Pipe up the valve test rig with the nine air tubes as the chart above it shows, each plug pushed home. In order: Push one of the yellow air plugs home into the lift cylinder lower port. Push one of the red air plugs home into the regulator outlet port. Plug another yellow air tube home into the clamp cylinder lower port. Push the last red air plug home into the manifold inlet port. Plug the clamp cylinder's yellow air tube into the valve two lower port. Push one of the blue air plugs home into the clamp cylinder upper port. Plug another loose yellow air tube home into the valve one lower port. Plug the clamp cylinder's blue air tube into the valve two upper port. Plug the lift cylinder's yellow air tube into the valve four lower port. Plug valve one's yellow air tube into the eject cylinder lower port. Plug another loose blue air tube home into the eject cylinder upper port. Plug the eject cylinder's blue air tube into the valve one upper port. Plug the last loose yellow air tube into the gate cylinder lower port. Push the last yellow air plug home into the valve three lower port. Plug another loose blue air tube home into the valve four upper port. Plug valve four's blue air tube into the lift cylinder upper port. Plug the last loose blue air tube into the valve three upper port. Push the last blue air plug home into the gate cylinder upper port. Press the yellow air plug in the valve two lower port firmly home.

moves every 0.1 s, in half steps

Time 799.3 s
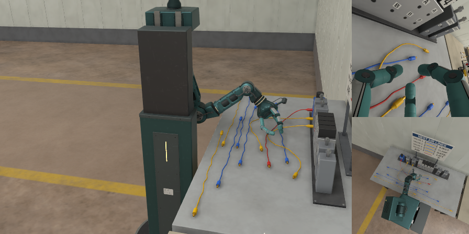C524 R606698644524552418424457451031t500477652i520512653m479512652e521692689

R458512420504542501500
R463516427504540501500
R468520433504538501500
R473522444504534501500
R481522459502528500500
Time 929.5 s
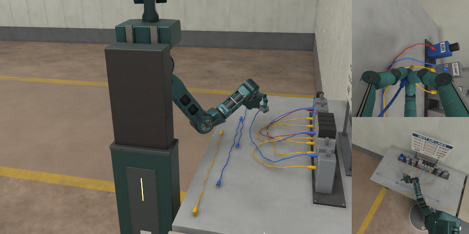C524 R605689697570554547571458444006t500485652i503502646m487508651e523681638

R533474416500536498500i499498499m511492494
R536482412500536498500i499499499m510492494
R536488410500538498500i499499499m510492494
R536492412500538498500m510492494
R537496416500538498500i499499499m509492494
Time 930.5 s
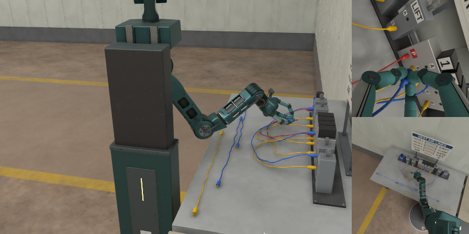C524 R625688654585552494519458411006t500485652i503502646m487508651e522682629

R542516453498536498500t500510495i497497498m512490493
R541518463500536498500t500512494i495496497m513489492
R540518473500532498500i494496496m514488491
R532516484498522500500i494496496m514488491
R521510491500512500500i495496496m514488491
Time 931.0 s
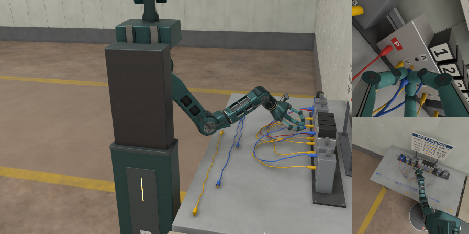C524 R634692645581551472496457410006t500485652i503502646m487508651e527679631

R508506497t500510495i497497498m511490493
R502502498t500508496i500499499m508491495
R500498500i500498499m508491495
Ri500498499m508491495
Ri500498500m508491495
Ri500498500m508491495
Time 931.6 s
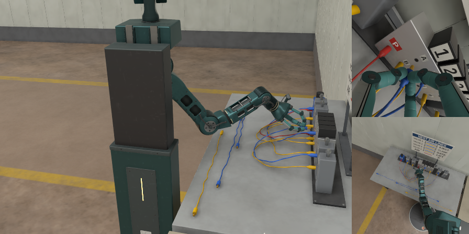C524 R636693645581551471494457410006t500485652i503502646m487508651e528679631

R506500499500502502500i500498500m508491495
R517500496499504504500i499498499m508491494
R523498495i500498499m508490494
R519500494500502502500i500498499m508490494
R513500496i500498500m508490495
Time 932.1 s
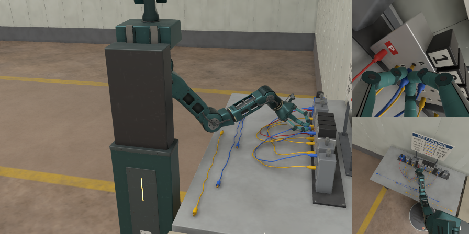C524 R639693644579552469493457410006t500485652i504502646m487508651e531676632

R509500495i500498500m508490495
R508498497i500498500m508490495
R510498497i500498499m508490494
R510500499i500498499m508490494
R508500497i500498499m508490494
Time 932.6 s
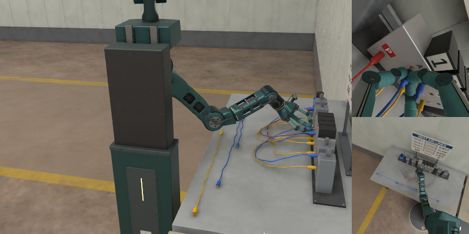C524 R642693643579553469493457410006t500485652i503502646m487508651e533674632

R508500497t499510495i498497499m510489494
R511500495t499511494i496496497m511488492
Rt499512493i495495496m513487491
Ri495495496m513487491
R504502499t499512494i495495496m513487491
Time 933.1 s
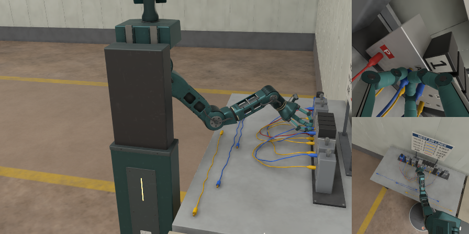C524 R643693643579553469493457410006t500486651i503502646m487508651e534674632

R504502499t499512494i495495496m513487491
Rt499512494i495495496m513487491
Rt499512494i495495496m513487491
Rt500507497i497497498m507492496
R502502498t500501500i499500500m501499500
R500502500t500499500i501500500m499500500
Rt500499500i502501500m499501500
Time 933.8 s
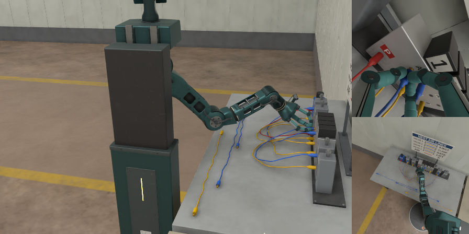C524 R643693643579553469493457410008t500484652i503502646m485509652e534674632

Rt500498499i503502500m499501499
Rt500498500m498501500
Rt500494500i509505503m495503500
Rt500494501i512507505m494503501
Ri512507505m496502501
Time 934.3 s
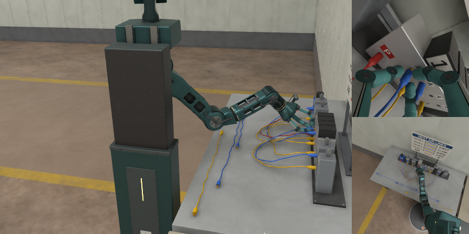C524 R643693643579553469493457410024t500478652i513508649m480511652e534674632

Ri508505504
Ri505503502
Rt500499500
Ri503502501
Ri504502502m499501501
hold
R498500500500498498500i504502502
R492504501499496494500i505503502
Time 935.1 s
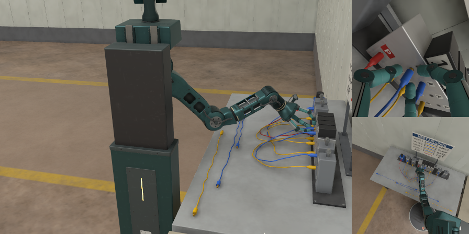C524 R642693643580552469494457410031t500476652i519511652m479512653e534674632

R488508502497494490500t500504500i497499501m505497500
R483512504496492487500i495497500
R483512504496492485500t500504500m505497499
R486512502496492487500t500504500i494497499m505497499
R488510502497494492500t500504501i495497500m505497500
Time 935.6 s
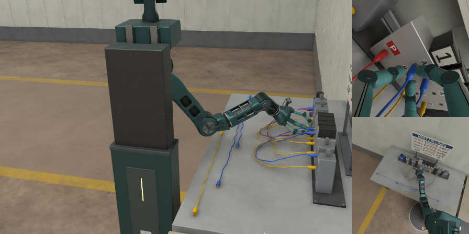C524 R639695644587542473495455411020t500481652i516509653m485509652e526680630

Rt500504500i495497499
Rt500505500i495497500m504498500
R500502500t500506500i499500499m503498500
Rm505497500
Rt500501500i497498499m501499500
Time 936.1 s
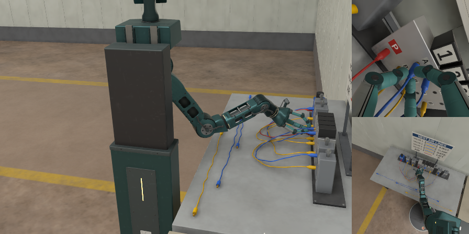C524 R638696644588541474495454411011t500488653i514508653m490506653e524681630

Rt500507496i487492494m510494494
Rt500513493i479488489m517490489
Rt500516491i477487486m520489486
Rt500516491i477486485m520488486
Rt500518490i474485483m523487484
Rt500516491i477487485m520488486
Rt500517490i474485483m522487484
R504502499t500520488i471483479m526485480
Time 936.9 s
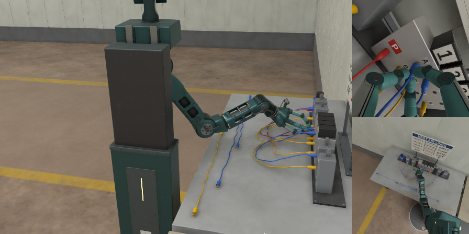C524 R638696644588540474495454411007t500489652i512507653m491505652e524681630

R508498497
R515498496
R523498493
R528500489
R530502488
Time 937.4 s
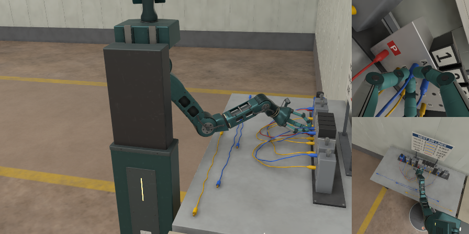C524 R639695643588541474495454411007t500489652i512507653m492505652e526680630

R530502490
R523502491
R517502492
R504500497
R498500500
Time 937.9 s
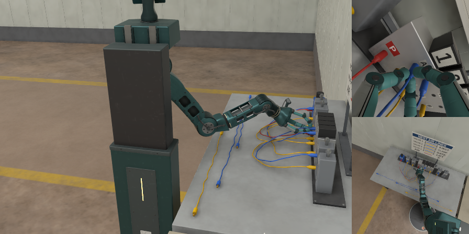C524 R640695643588541474495454411007t500489652i512507653m492505652e526680630

R498500502
hold
hold
Rt500518489i473485481m523487482
Rt500507495i485491490m511494491
R500500500t500493499i501501497m495503498
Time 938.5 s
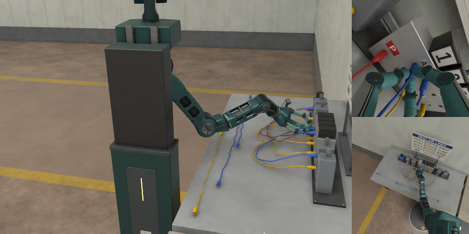C524 R640695643588541474495454411007t500489652i512507653m491505652e526680630

Rt500488501i508505500m489507501
Rt500487501i509505500m488507501
Rt500492501i508505501m488507502
Rt500498500i503502500m491505501
hold
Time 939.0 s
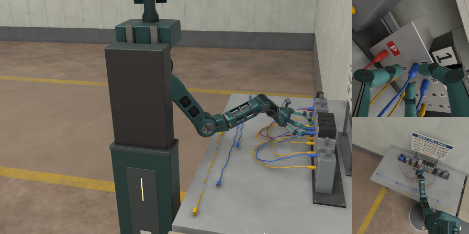C524 R640695643587541474495454411033t500476652i521512652m478513652e526680630

Ri499499500
Rm498501501
R496496499m500500501
R490492503
R477486505m501499500
